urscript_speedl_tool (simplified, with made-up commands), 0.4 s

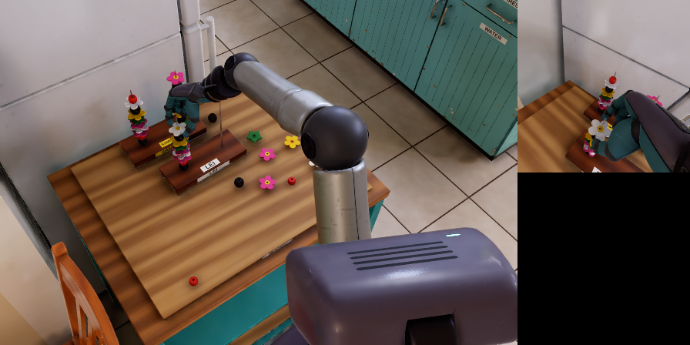R -166 935 810, -27 93 -27, -76 -4 64, 21, tips 14 21 125, 15 70 126, 7 44 67, -10 41 59, -22 41 53. Base. Camera 1141, 2 81 59, 100 -2 0

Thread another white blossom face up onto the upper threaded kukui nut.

speedl(in_tool([0.027, -0.011, -0.030, 0.04, 0.00, -0.08]), a=5)
rq_move(164)
set_thumb([0.001, -0.033, 0.000])
set_index([0.001, 0.039, 0.001])
set_middle([0.000, 0.000, 0.004])
set_ring([0.000, 0.001, 0.003])
set_little([0.000, 0.000, 0.000])
set_base([0.000, 0.000, 0.000])
